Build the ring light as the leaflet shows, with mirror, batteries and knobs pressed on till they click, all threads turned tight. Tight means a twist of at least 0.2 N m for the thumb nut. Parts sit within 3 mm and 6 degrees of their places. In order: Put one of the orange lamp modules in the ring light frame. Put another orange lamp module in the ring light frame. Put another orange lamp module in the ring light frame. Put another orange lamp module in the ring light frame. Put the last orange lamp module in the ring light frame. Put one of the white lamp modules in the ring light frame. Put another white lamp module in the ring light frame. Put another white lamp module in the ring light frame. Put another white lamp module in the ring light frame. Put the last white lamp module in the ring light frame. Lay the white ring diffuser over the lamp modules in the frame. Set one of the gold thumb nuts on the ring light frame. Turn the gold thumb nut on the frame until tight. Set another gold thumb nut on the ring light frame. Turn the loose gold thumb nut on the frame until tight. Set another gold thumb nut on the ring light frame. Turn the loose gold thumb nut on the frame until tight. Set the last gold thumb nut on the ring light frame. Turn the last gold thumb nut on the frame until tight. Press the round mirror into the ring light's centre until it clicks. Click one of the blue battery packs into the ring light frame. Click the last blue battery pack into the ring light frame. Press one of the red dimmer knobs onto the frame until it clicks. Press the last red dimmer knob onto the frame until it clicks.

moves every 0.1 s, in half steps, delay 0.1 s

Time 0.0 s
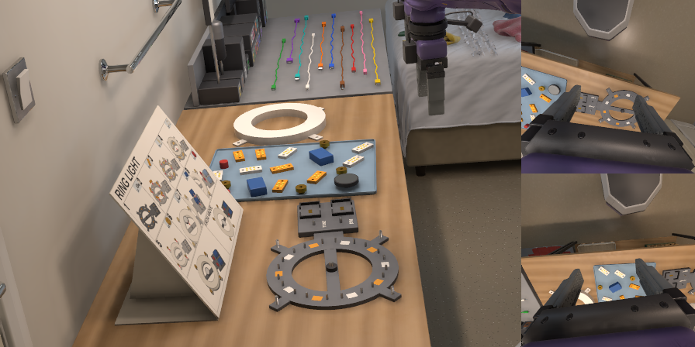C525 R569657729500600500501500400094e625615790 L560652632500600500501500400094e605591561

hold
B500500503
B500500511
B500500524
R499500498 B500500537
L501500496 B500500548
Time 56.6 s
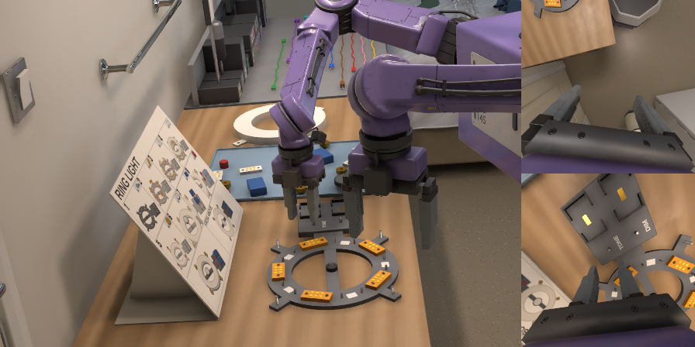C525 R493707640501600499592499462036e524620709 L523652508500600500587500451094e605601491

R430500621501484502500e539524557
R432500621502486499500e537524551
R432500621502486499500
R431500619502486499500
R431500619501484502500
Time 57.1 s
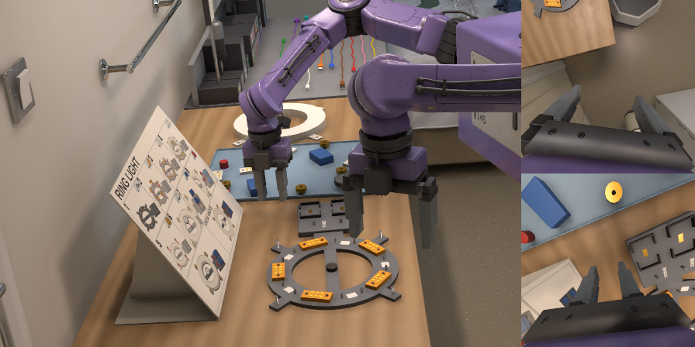C525 R478708666501600500596499473036e533626722 L523652508500600500587500451094e605601491

R431500619501484502500
R432500621501484502500
R432500621503484501500e501516504
R431500619503484501500
R431500619501484502500
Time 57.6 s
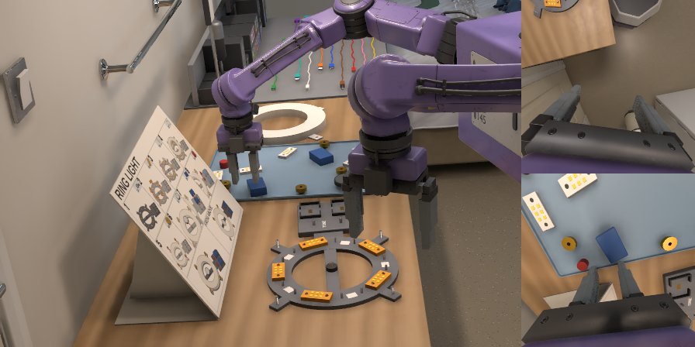C525 R463708691500600500599500484036e536629726 L523652508500600500587500451094e605601491

R431500617501484502500
R432500614501486502500
R440502599503486501500
R450506579501490502500
R467510553501492502500
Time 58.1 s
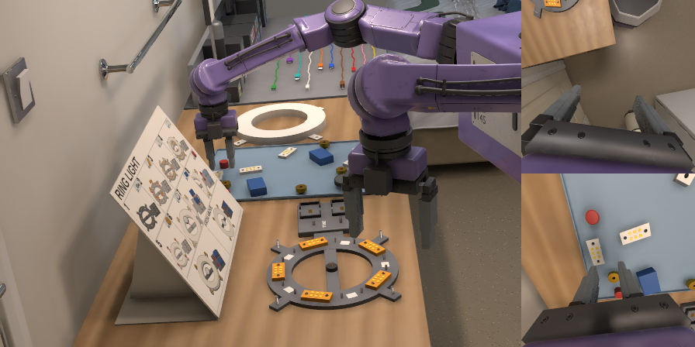C525 R448708717500600500600500496036e530633720 L523652508500600500587500451094e605601491

R481512527
R492512509
R498508501
R499506498
hold
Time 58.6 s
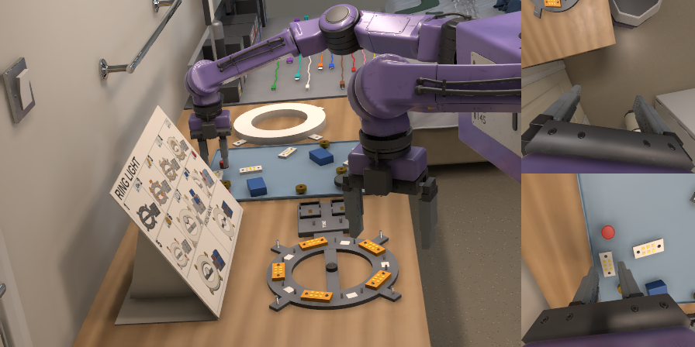C525 R446710720500600500600500498036e528634717 L523652508500600500587500451094e605601491

hold
hold
R500502500500500500473
R499506498
R497514499
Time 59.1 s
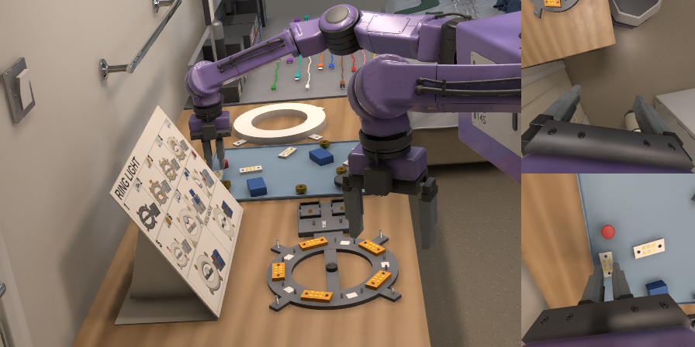C525 R446711720500600500600500498008e527634717 L523652508500600500587500451094e605601491

R497520499
R500522500
R500522500
R503518501
R500514500
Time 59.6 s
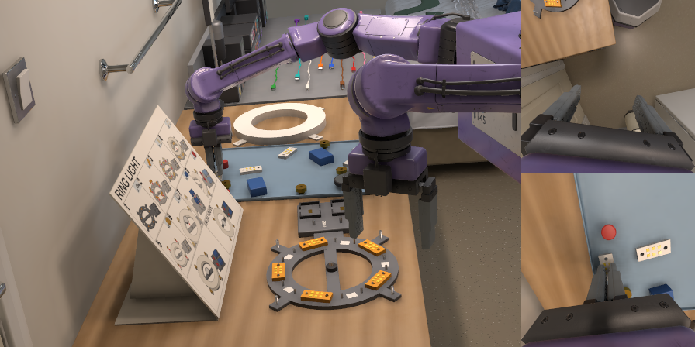C525 R446715720500600500600500498008e526636716 L523652508500600500587500451094e605601491

R500508500
R503506501
R509506501
R517506501e518502524
R517504501
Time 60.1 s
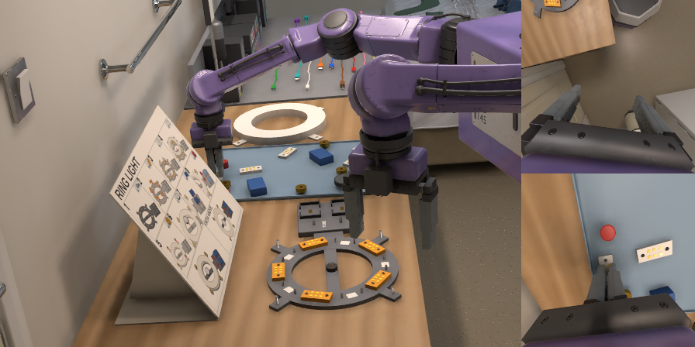C525 R446716720499600500600501498008e527637716 L523652508500600500587500451094e605601491

hold
R505496503
R503490501
R502478499
R502470499500500500530
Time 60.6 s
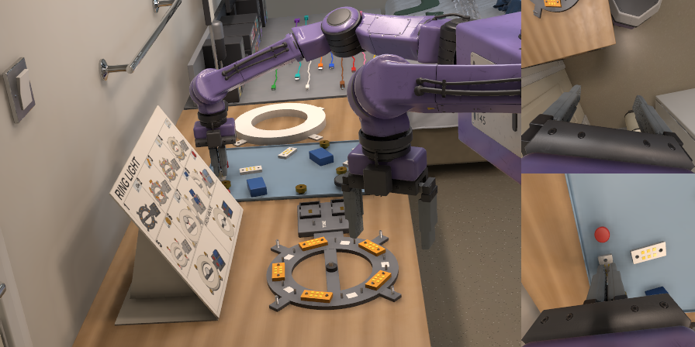C525 R448715720500600500600500498008e529636719 L523652508500600500587500451094e605602491

R502472499
R500480500
hold
hold
hold
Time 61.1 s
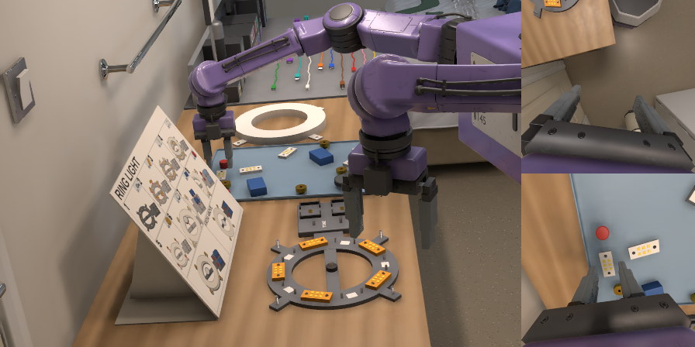C525 R448711720500600500600500498038e530634720 L523652508500600500587500451094e605602491

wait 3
R500514500
R498528501
R498538501
R498538501
R500526500
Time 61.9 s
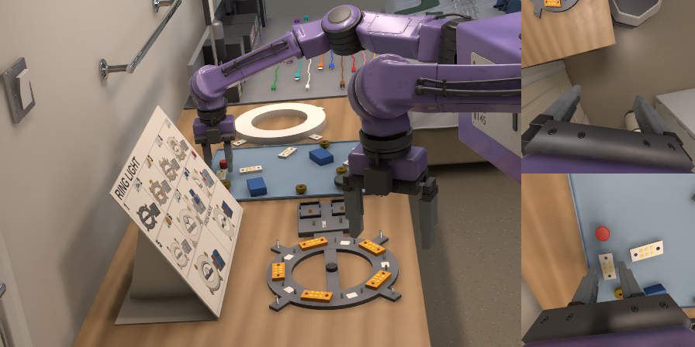C525 R448714720500600500600500498038e529636719 L523652508500600500587500451094e605602491

hold
hold
R500500500500500500479
hold
hold
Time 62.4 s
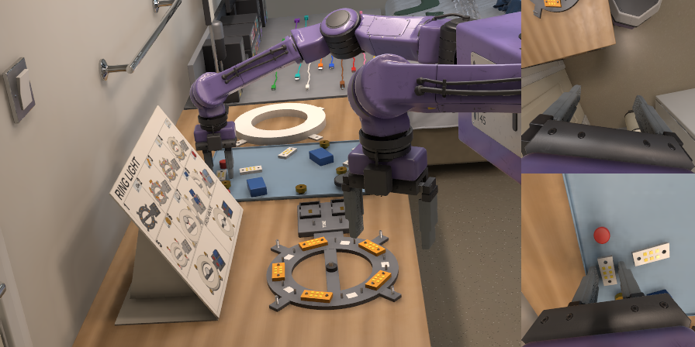C525 R448718720500600500600500498023e528637718 L523652508500600500587500451094e605602491

hold
R500496500500500500493
R500478500500498500504
R504458494500494500500
R523448467500484500500
R543454438500472500500
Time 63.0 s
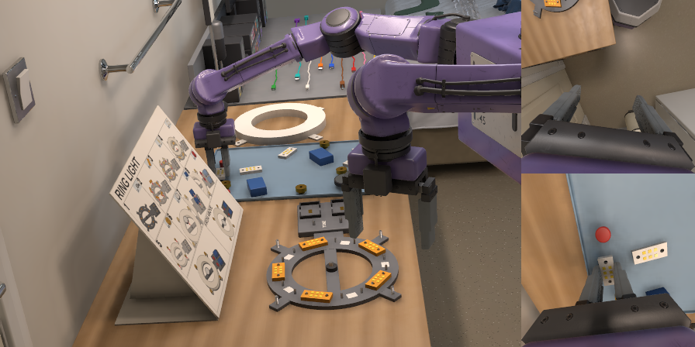C525 R448715720500600500600500499023e529636719 L523652508500600500587500451094e605602491

R562470411500464500500
R570486398499460498500e539492538
R574496390499460498500e535498531
R575500388499460498500e526504523
R577500387499460498500
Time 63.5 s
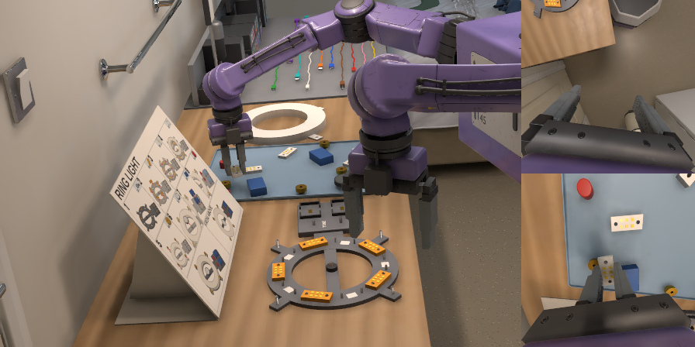C525 R460709703499600500597500523023e537632727 L523652508500600500587500451094e605601491

R577500387499460498500
R575500388499460498500
R575500388499460498500
R575502388499460498500
R575500388497460499500
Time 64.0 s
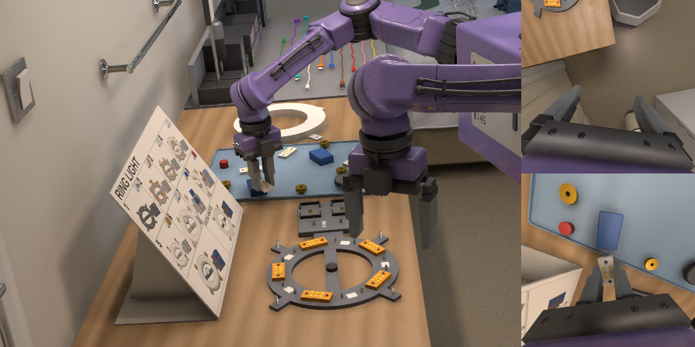C525 R476709679500600501586500550023e539631729 L523652508500600500587500451094e605601491

R578500389498460501500e476494478
R576500389500460500500e471494474
R576500389500460500500
R575500388499458498500
R575500388499460498500
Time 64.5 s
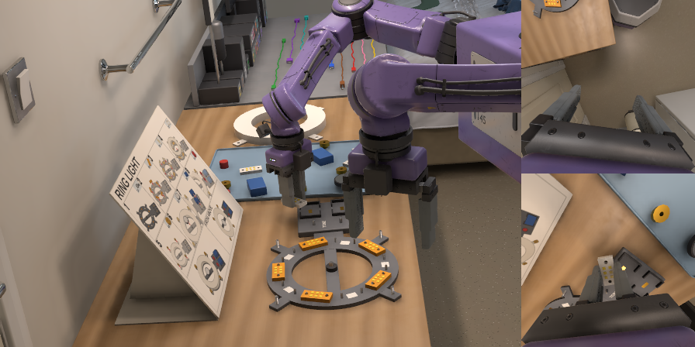C525 R492709655499600501568500574023e534629724 L523652508500600500587500451094e605601491

R576500389499460498500
R573500393498462501500e452488429
R569502400497462499500e455498431
R555508417497468499500
R543514438499476498500
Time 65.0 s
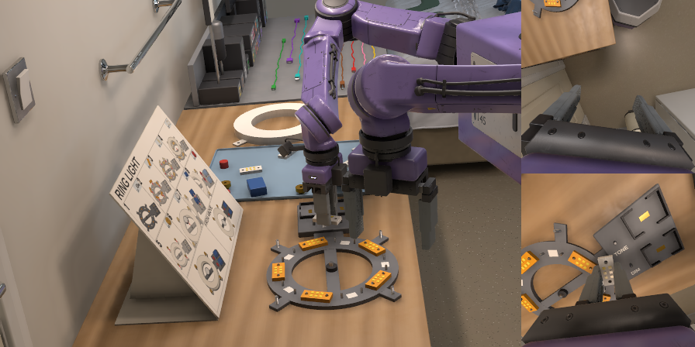C525 R508709632500600501543500590023e523626710 L523652508500600500587500451094e605602491

R524518465
R512516484498494501500
R503512497
R501508502
hold
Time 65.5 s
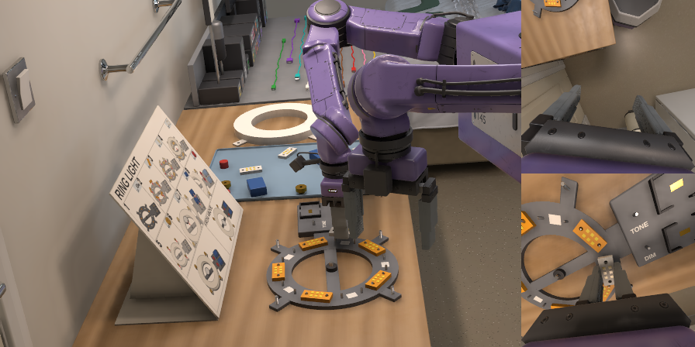C525 R513712624500600500533500594023e519627702 L523652508500600500587500451094e605601491

hold
hold
R500502500
R500504500
R503508501
R503510501
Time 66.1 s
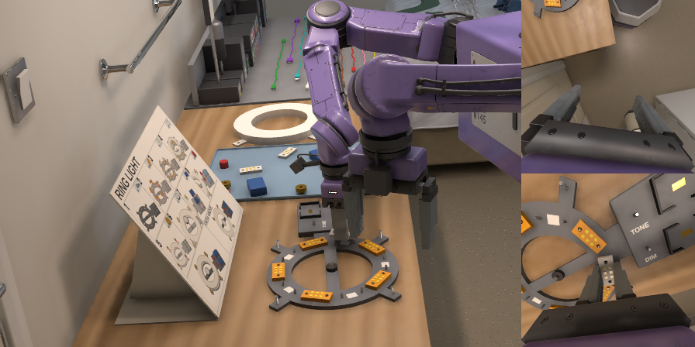C525 R513713624500600500533500594023e519627702 L523652508500600500587500451094e605601491

R503512501
R500514500
R500514500
R500514500
R500512500
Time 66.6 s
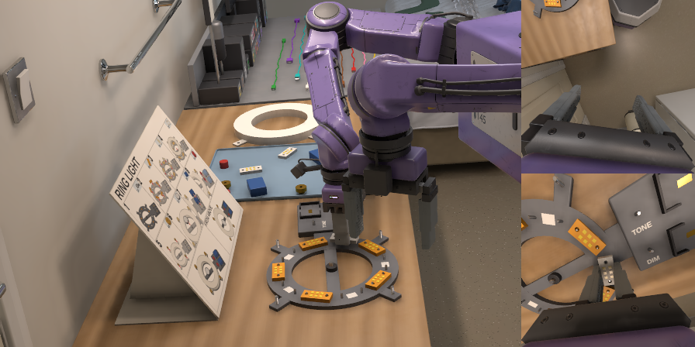C525 R514716624500600500533500594023e519628702 L523652508500600500587500451094e605601491

R500510500
hold
hold
hold
R500500500
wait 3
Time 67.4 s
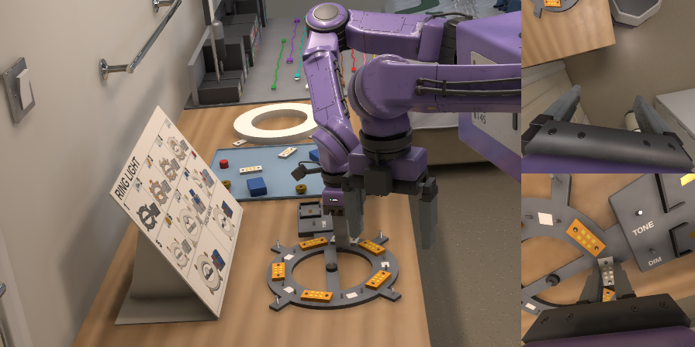C525 R514717624500600500533500594023e518629702 L523652508500600500587500451094e605601491

R500500500500500500510
hold
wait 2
R500492500
R499472503
R493454517500496500500
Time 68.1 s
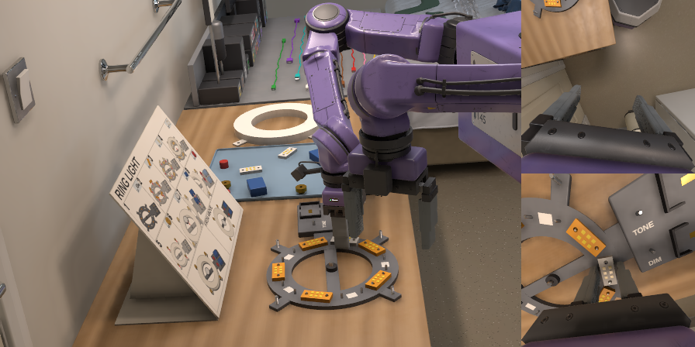C525 R514717624500600500533500594033e518629701 L523652508500600500587500451094e605601491

R478448549500492500500
R460458584500488500507e550494583
R447476610500486500500e561514598
R443490623500486500500e569524596
R442498628502484499500e570528587
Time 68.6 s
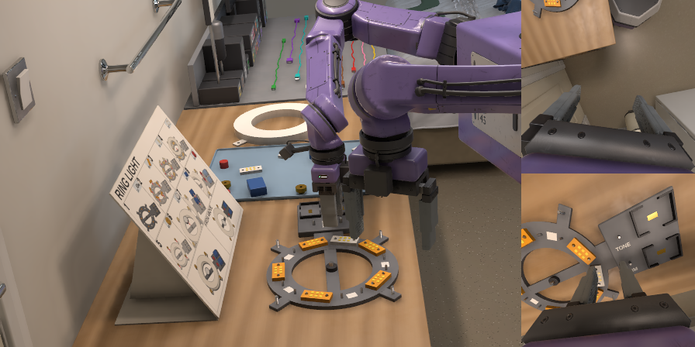C525 R508708635500600499528501596040e526626714 L523652508500600500587500451094e605601491

R442502628502484499500
R442502626502484499500
R441502628503486501500
R441502628503486501500
R441502628500484500500
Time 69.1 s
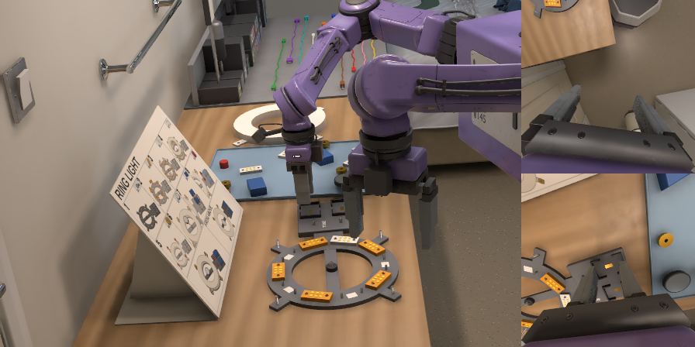C525 R494708665500600500515500599040e543632732 L523652508500600500587500451094e605601491

R442500626500484500500
R442500626500484500500
R442500626503486501500
R440500627503486501500
R440500627503484501500
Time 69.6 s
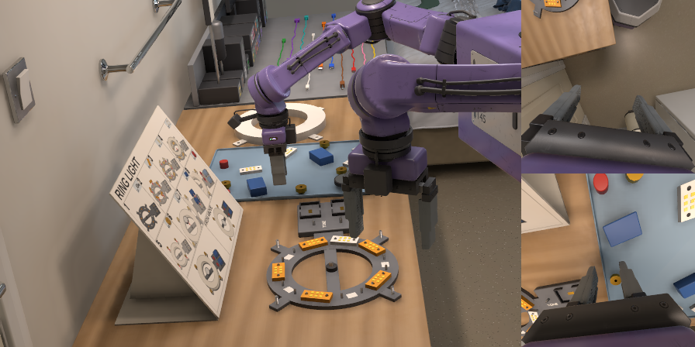C525 R483708689500600499505501600040e550635736 L523652508500600500587500451094e605601491

R442500626501484502500
R443500622500484500500
R448502611501486502500e483504493
R456506592503490501500
R468510565503492501500
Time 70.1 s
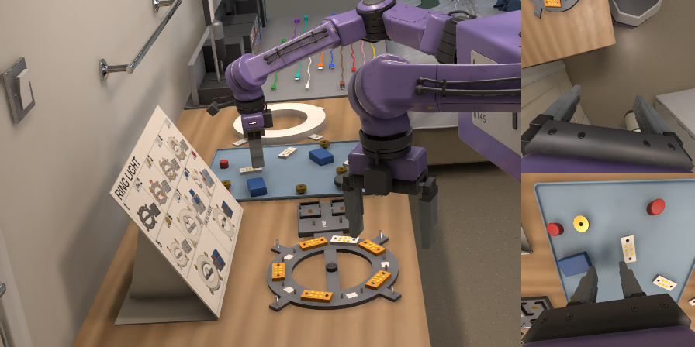C525 R470708716500600499494501600040e550635736 L523652508500600500587500451094e605601491

R481512533
R492512513
R499510503
R500506500
hold
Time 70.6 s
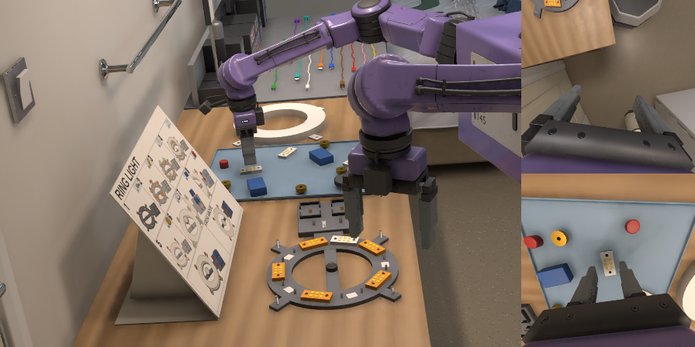C525 R466710724500600500490500600040e547635735 L523652508500600500587500451094e605601491

hold
hold
R498514501
R499528503
R499538503
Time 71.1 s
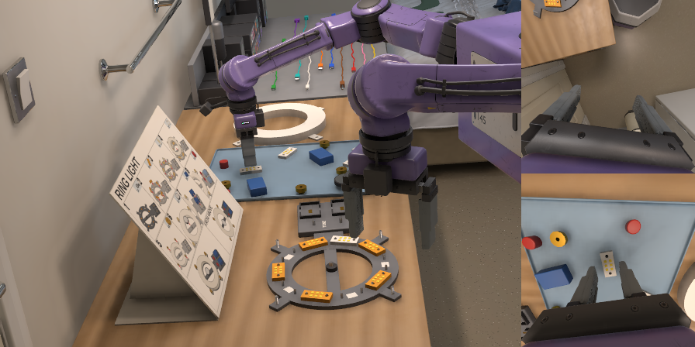C525 R466712724500600500490500600040e547635735 L523652508500600500587500451094e605601491

R499538503
R500526500
hold
hold
R500500500500500500477
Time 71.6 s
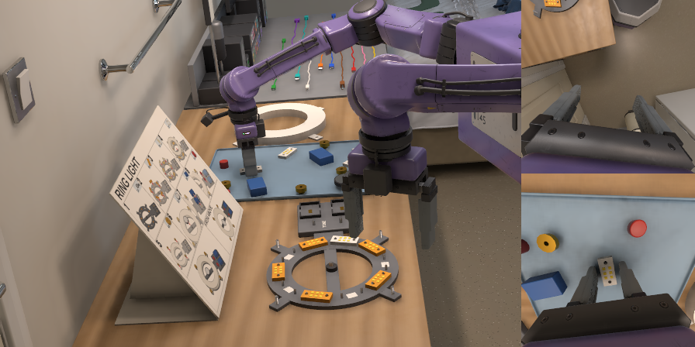C525 R466718724500600500490500600040e545636733 L523652508500600500587500451094e605601491

hold
hold
hold
R500496500500500500493
R502478499500502500504
R506456494500506500500
